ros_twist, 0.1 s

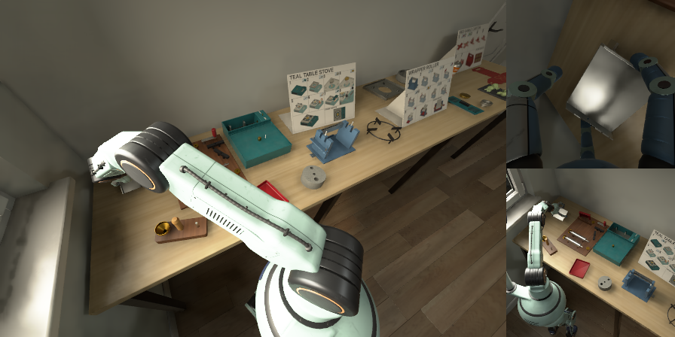R 745 191 67, 62 -17 -77, -74 19 -64, 112, tips 0 -52 150, 65 27 148, -65 26 148. Base. Camera 25 158 700, 46 -43 -78, -69 -73 0

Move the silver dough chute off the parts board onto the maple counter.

twist: {linear: {x: 0.004, y: -0.003, z: -0.018}, angular: {x: 0.00, y: 0.00, z: 0.00}}
gripper: {position: 0.098}
thumb: {thumb_x: 0.000, thumb_y: 0.000, thumb_z: 0.000}
index: {index_x: 0.000, index_y: 0.000, index_z: 0.000}
middle: {middle_x: 0.000, middle_y: 0.000, middle_z: 0.000}
cmd_vel: {linear: {x: 0.000, y: 0.000}, angular: {z: 0.00}}
